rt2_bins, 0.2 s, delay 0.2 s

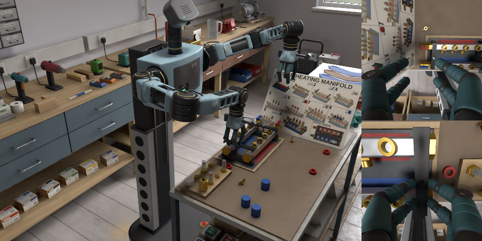R 380 -25 97, 0 -2 -100, 0 -100 2, 13, tips 19 -14 130, 19 15 130, -19 15 130, -19 -14 130. L 463 283 310, 0 0 -100, 0 -100 0, 41, tips 19 28 131, 19 -28 131, -19 -28 131, -19 28 131. Base. Camera 996 -1211 889, -54 71 -46, 80 60 -2

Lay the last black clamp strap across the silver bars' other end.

0 128 127 128 128 128 128 255 128 128 128 128 128 128 128 128 128 128 128 128 128 128 128 128 128 128 162 128 128 128 128 128 128 128 128 128 128 128 128 128 128 128
